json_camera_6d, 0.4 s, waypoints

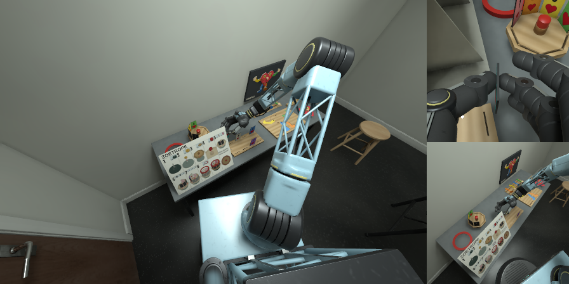R 92 -80 1001, -76 54 37, -26 -77 59, 0, tips 0 -12 176, 30 26 178, 0 9 177, -30 26 178. Camera 918, 0 -59 -81
{"arm": {"position": [0.092, -0.080, 1.001], "rotation": [-0.595, -0.350, -0.723, -0.258, -0.769, 0.585], "gripper": 0.000, "thumb": [0.000, -0.012, 0.176], "index": [0.030, 0.026, 0.178], "middle": [0.000, 0.009, 0.177], "ring": [-0.030, 0.026, 0.178]}}

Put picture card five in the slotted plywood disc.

{"arm": {"position": [-0.037, -0.176, 1.049], "rotation": [-0.645, -0.516, -0.564, 0.109, -0.792, 0.600], "gripper": 0.000, "thumb": [0.000, -0.001, 0.171], "index": [0.030, 0.026, 0.178], "middle": [0.000, -0.007, 0.169], "ring": [-0.030, 0.026, 0.178]}}
